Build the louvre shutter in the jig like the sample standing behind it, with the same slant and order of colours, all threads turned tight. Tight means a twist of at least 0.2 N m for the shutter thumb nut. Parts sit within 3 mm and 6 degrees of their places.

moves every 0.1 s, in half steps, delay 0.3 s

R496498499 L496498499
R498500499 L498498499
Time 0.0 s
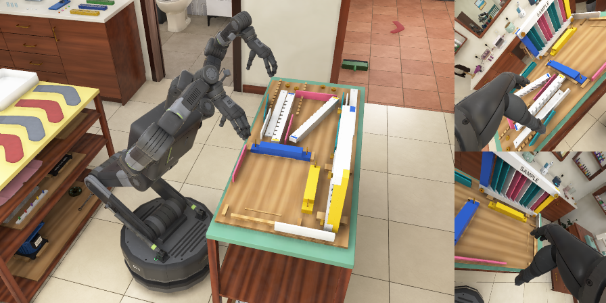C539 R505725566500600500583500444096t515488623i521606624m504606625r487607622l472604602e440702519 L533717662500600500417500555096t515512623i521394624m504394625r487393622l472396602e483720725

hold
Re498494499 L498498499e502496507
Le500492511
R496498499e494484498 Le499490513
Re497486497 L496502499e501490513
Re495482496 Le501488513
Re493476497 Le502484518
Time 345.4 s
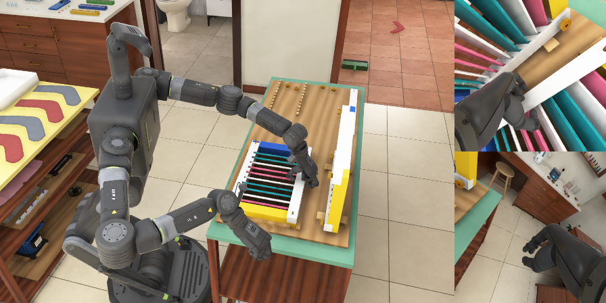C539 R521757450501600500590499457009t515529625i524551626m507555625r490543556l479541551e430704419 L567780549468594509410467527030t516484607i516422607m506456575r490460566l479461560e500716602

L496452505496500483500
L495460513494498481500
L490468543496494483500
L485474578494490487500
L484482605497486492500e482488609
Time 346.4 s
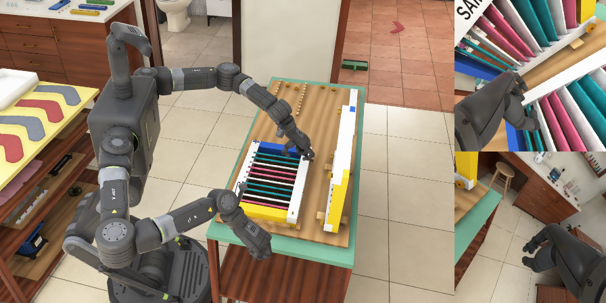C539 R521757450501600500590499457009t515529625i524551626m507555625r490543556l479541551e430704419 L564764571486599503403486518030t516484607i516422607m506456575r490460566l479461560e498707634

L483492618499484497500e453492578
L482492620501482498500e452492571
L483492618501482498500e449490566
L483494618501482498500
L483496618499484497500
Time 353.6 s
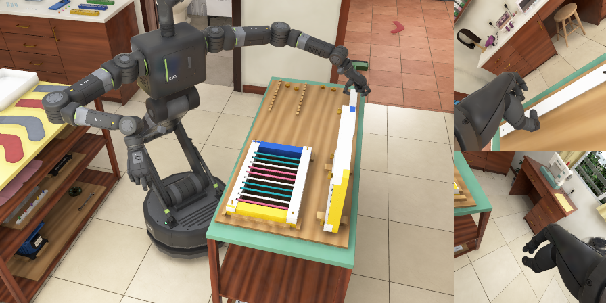C539 R425757527500600499525499403009t515529625i524551626m507555625r490543556l479541551e343704576 L650767686500600500404500526030t516484607i516422607m506456575r490460566l479461560e560705732

L500562504
L502574505
L502574505
L500562504
L499544502
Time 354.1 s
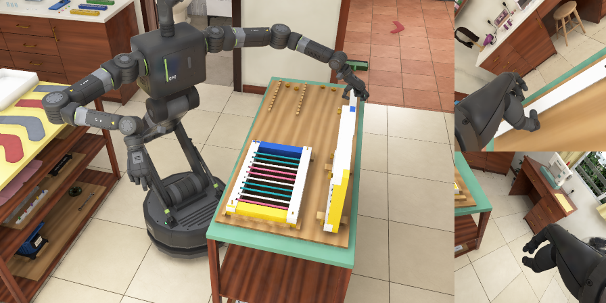C539 R425757527500600499525499403009t515529625i524551626m507555625r490543556l479541551e343704576 L650775687500600500404500526030t516484607i516422607m506456575r490460566l479461560e560707731

L497530501
L498522499
L500516500
L500510500
hold
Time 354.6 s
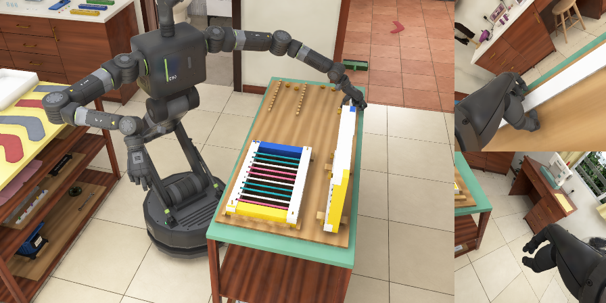C539 R425757527500600499525499403009t515529625i524551626m507555625r490543556l479541551e343704576 L651789688500600500404500527030t516484607i516422607m506456575r490460566l479461560e561714726

hold
hold
Lt500499500
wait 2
Lt501495500i501505501
Lt501494500
hold
Li500505500
Li500505500
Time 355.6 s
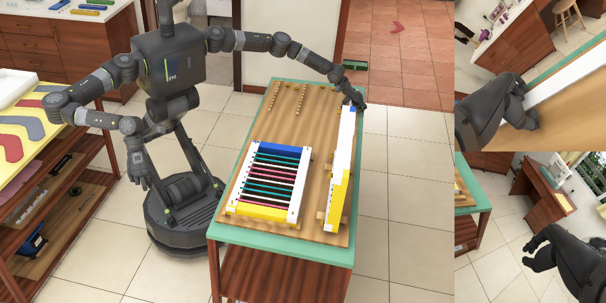C539 R425757527500600499525499403009t515529625i524551626m507555625r490543556l479541551e343704576 L651790688500600500404500526028t516482607i516423607m506456575r490460566l479461560e561715725

Li500505500
Lt500502500i500501500
Lt500500499i501502499m501501498r500500499l500499499
Lt500496498i501504498m501500497r500500497l501500497
hold
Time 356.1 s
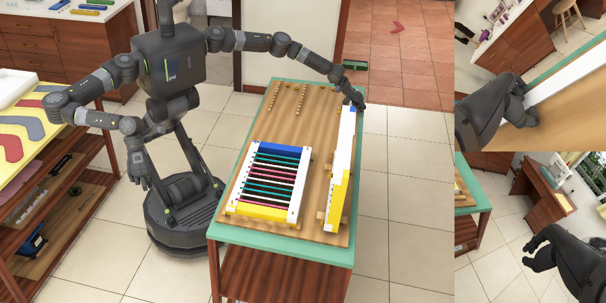C539 R425757527500600499525499403009t515529625i524551626m507555625r490543556l479541551e343704576 L651790688500600500404500526020t517478607i517429608m506456575r490460566l479461560e561715725

L498488499t500494499i500506499m500500497r500500497l501499497
L498470499m500500497r500500497l501499497
L498452499m500500497
L497442501t501494498i501507498m500500497r500500497l500500498
L497438501m500500497l500500498
L497436501m500500497r500499497l500500498
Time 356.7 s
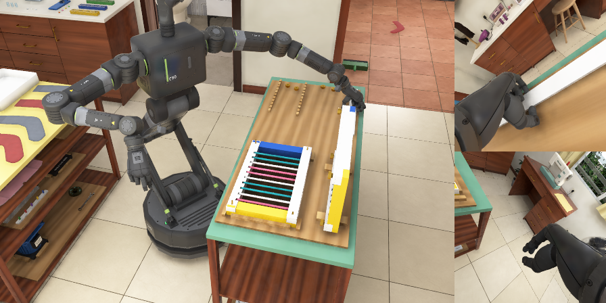C539 R425757527500600499525499403009t515529625i524551626m507555625r490543556l479541551e343704576 L651789688500600500404500527019t517477606i517430607m506456570r490460562l479460556e561714726

L487442489
L468446471t500494498m500500497r499499498l500499498
L444460451e493474529
L426474436e492478527
L414486427m500499499r500499499l500499499
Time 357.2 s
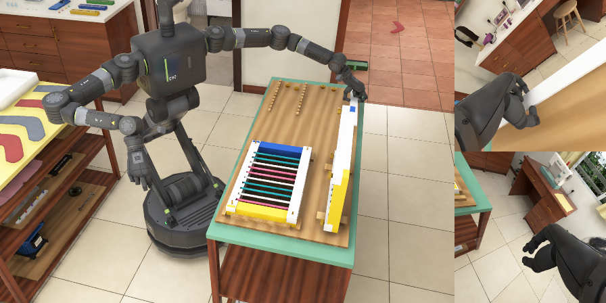C539 R425757527500600499525499403009t515529625i524551626m507555625r490543556l479541551e343704576 L650775687500600500404500526018t517477606i517430608m507456566r490459558l479460553e560708732

L411490424502502501500
L411490424
L411490424
L411492424
L413492424
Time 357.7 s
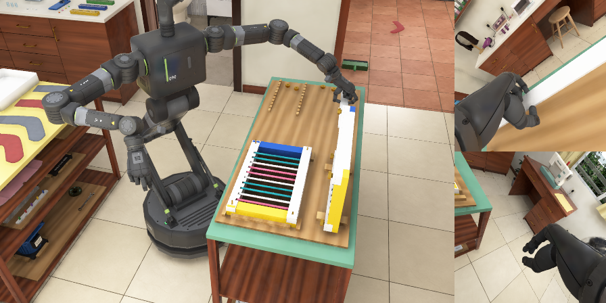C539 R425757527500600499525499403009t515529625i524551626m507555625r490543556l479541551e343704576 L633769672501600501404500527019t517477607i517430608m507455563r490458556l478458551e558704737

L412492426
L411492425e513502460
L411492424e514502452
L413492424502500501500e514502446
L413494424
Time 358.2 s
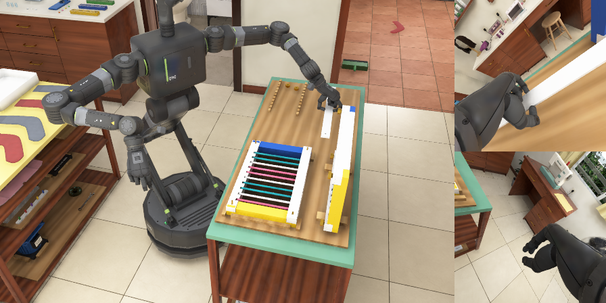C539 R425757527500600499525499403009t515529625i524551626m507555625r490543556l479541551e343704576 L611767653501600501404500527019t517477607i517430608m507455563r490458556l478458551e560705733

L412496426
L414498427
L414498427
L412498426
L412498426e497510407
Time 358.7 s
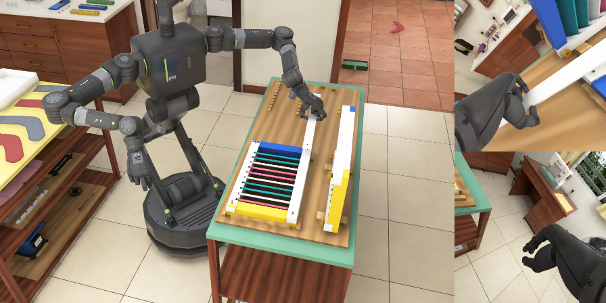C539 R425757527500600499525499403009t515529625i524551626m507555625r490543556l479541551e343704576 L589766634500600501404500527019t517477607i517430608m507455563r490458556l478458551e563707719

L412500426e492510407
L413500424e486508401
L414502427e479514402
L414502427e473512402
L414504427500500500500e467512402
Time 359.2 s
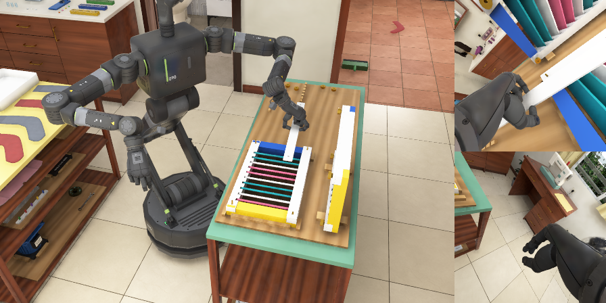C539 R425757526500600499525499403009t515529625i524551626m507555625r490543556l479541551e343704576 L568766615500600501404500527019t517477607i517430608m507455563r490458556l478458551e563710698

L412504426e460508402
L414504429
L414502429
L414504429500500500500
L414504427
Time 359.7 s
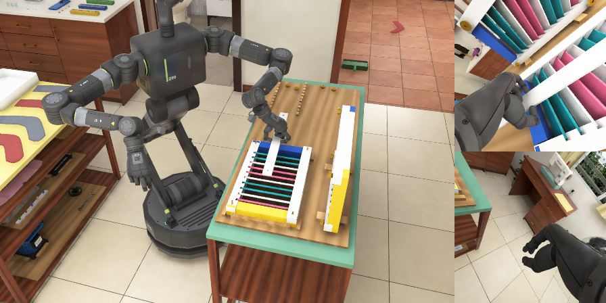C539 R425757526500600499525499403009t515529625i524551626m507555625r490543556l479541551e343704576 L546767597500600502404500527019t517477607i517430608m507455563r490458556l478458551e556713674

L416504429e429504417
L422504434e428498426
L435502445
L453502461
L472502479500500500500
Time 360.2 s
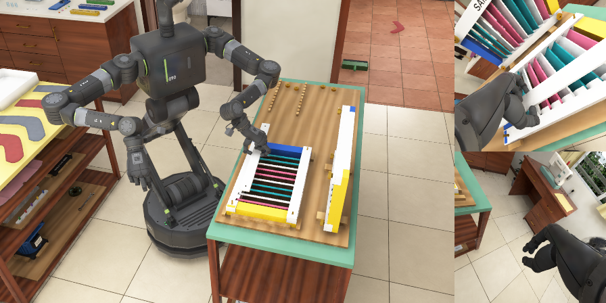C539 R425757526500600499525499403009t515529625i524551626m507555625r490543556l479541551e343704576 L525769578500600502404500527019t517477607i517430608m507455563r490458556l478458551e540716652

hold
L497498501
hold
hold
hold
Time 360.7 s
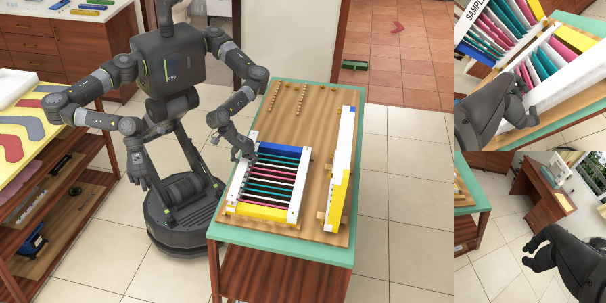C539 R425757526500600499525499403009t515529625i524551626m507555625r490543556l479541551e343704576 L514770568501600503404500527019t517477607i517430608m507455563r490458556l478458551e529716643

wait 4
L502498505
hold
hold
hold
L501502503501502498500t499494498r500499499
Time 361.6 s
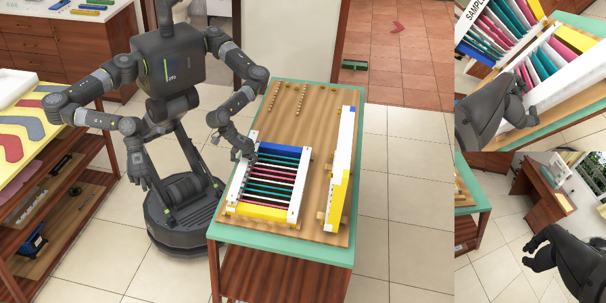C539 R425757526501600499525499403009t515529625i524551626m507555625r490543556l479541551e343704576 L514770569501600503404500527019t517477607i517430608m507455563r490458556l478458551e530716643

L502508501
L503514499501504498500
L504512500
L504506501
hold
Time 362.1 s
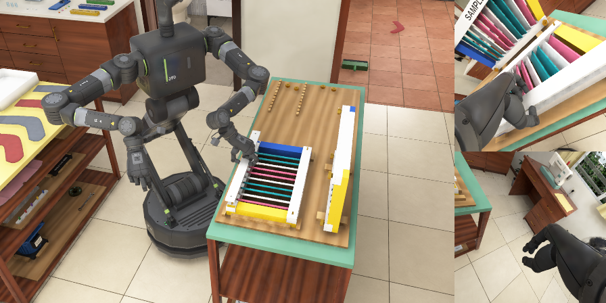C539 R425757526501600499525499403009t515529625i524551626m507555625r490543556l479541551e343704576 L514771569501600503404501528019t516477607i517430608m507455563r490457556l478458551e530717643

hold
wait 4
L504498501498500499500
L506500502
L506502500497500501500
L504504500497500501500
